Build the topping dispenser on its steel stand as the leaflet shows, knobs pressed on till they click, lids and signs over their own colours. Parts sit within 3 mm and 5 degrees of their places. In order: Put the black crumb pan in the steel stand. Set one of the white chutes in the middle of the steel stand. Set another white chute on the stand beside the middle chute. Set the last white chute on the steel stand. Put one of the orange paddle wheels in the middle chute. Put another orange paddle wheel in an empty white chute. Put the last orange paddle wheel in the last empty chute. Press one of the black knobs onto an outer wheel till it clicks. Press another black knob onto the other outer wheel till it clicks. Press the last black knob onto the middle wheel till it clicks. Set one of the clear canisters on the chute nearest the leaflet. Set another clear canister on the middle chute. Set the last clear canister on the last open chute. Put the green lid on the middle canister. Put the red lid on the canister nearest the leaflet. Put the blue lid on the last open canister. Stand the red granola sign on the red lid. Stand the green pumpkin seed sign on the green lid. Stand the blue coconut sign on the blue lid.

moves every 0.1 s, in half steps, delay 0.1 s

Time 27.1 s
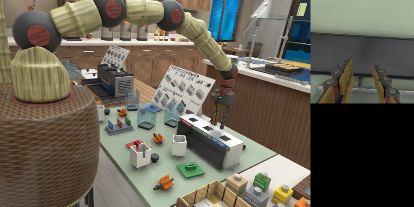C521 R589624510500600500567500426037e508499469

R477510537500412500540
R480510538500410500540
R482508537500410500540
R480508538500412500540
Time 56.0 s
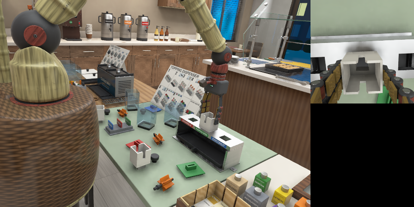C521 R569603481500600499555499416063e496462453

hold
hold
hold
R496494501
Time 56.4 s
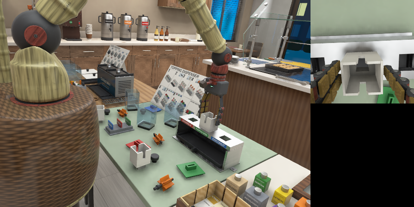C521 R569604481500600499555500416082e496462452

hold
hold
R497490499
R496464498
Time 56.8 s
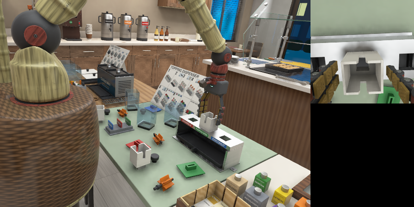C521 R569603481500600499555500416086e496462453

R485440493500506500500
R455444477500526500500
R418470459500546500500
R392502445500560500500
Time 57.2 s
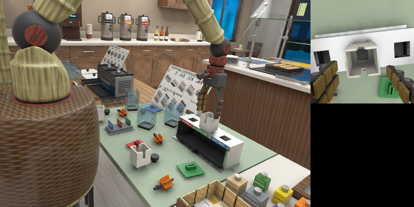C521 R563595478500600499545500411086e491455450

R382520438500568500500
R375532435498572501500
R377532437498572501500
R377532437499572503500
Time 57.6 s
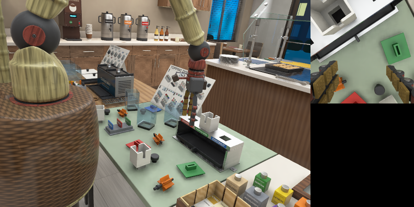C521 R543598467501600500505500400086e481446445

R375532435501572502500
R375532435500572500500
R377532437498570501500
R384530441498566501500
